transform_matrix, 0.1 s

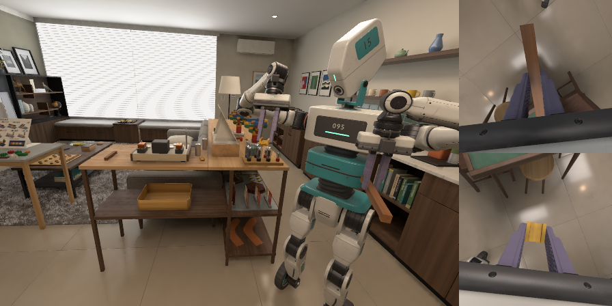R 499 -125 341, 37 17 -91, 41 -91 0, 33. L 368 201 240, 1 0 -100, -41 91 0, 19. Base. Camera 1097 300 517, -67 -68 -31, -72 69 5
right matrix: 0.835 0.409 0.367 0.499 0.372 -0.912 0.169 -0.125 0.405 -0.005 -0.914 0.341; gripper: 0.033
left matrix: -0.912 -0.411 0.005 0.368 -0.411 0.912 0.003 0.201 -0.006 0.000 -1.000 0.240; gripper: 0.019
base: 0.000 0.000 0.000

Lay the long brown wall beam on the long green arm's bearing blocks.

right matrix: 0.835 0.409 0.369 0.499 0.372 -0.912 0.172 -0.125 0.406 -0.006 -0.914 0.341; gripper: 0.021
left matrix: -0.912 -0.411 0.005 0.368 -0.411 0.912 0.005 0.200 -0.007 0.003 -1.000 0.240; gripper: 0.009
base: -0.062 -0.003 0.087
